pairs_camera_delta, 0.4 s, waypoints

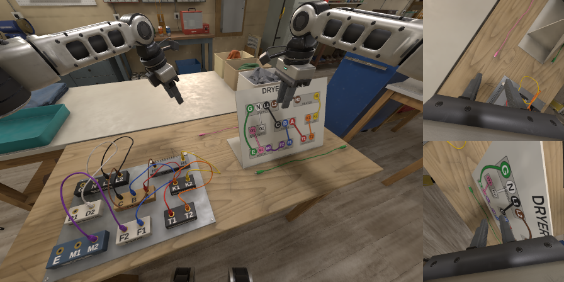R 238 -130 470, 6 72 69, -12 -68 72, 26. L -131 -160 514, 24 53 81, 64 54 -54, 50. Base. Head 0 45. Camera 1293, 0 -71 -71

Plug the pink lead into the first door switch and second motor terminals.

R: position x=-1 y=+0 z=+0 rotation rx=+0.0 ry=+0.0 rz=-0.1 | L: position x=-2 y=+1 z=-1 rotation rx=+0.2 ry=+0.0 rz=-0.1 | base forward=+26 left=-1 turn_left=-5.0
